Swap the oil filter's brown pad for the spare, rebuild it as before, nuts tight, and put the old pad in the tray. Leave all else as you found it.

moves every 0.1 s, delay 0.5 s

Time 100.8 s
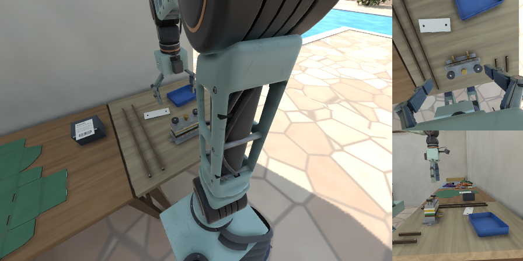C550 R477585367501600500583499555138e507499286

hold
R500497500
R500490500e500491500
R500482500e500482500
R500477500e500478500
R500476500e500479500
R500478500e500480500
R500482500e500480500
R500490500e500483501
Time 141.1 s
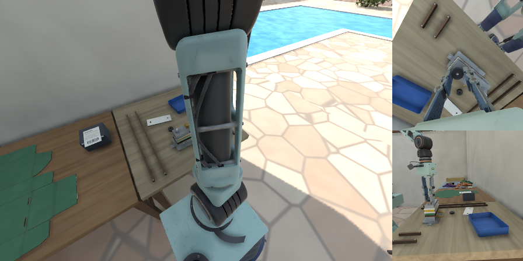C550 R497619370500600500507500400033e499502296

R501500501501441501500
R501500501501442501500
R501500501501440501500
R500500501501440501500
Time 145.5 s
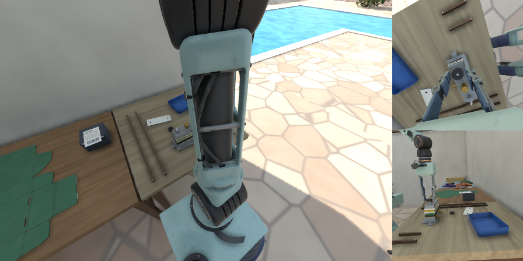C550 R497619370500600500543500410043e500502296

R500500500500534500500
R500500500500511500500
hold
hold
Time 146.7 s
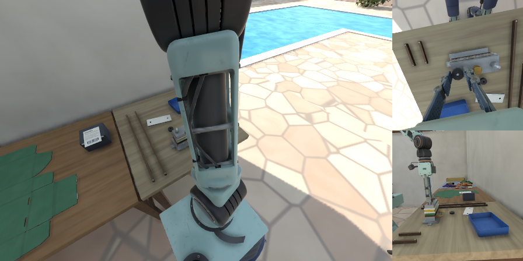C550 R497619370500600500425500433033e497502296

R500500500501441500500
R500500500501442500500
R500500500501443501500
R500500500500441501500
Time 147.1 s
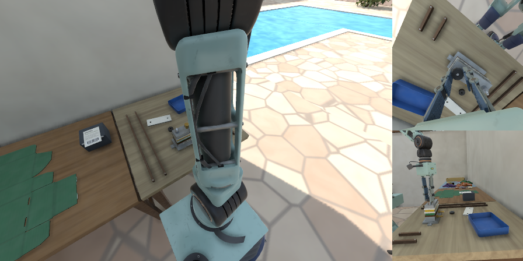C550 R497619370500600500500500400032e499502296

R500500500500441501500
R500499500500442501500
R500499500501441501500
R500499500501441501500
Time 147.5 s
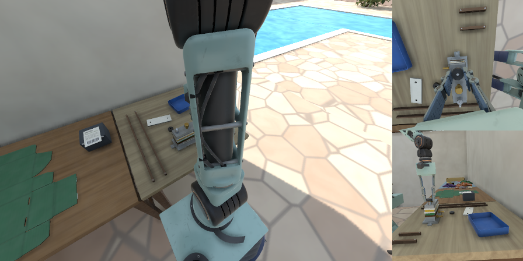C550 R497619370501600500570500429032e501502296

R500499500500442500500
R500499500500441500500
R500499500500442500500
R500499500500441500500
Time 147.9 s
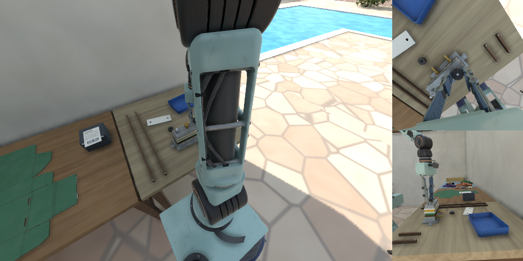C550 R497619370500600500598500521032e503502297

R500499500501441500500
R500499500501442500500
R500499500501441501500
R500499500501441501500
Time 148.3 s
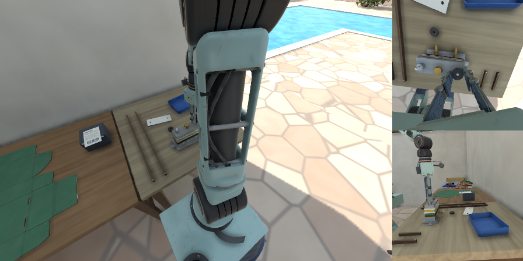C550 R497619370500600500546500589032e505501297

R500499500501442500500
R500499500501446500500
R500499500501465501500
hold
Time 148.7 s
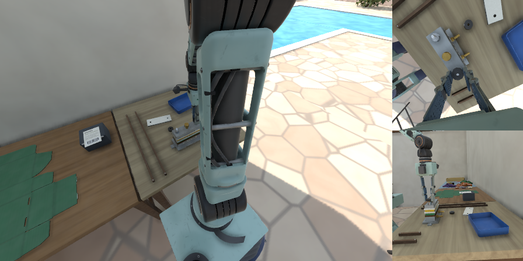C550 R497619370500600500470500596032e506501297

hold
R500500500500500500500
hold
hold
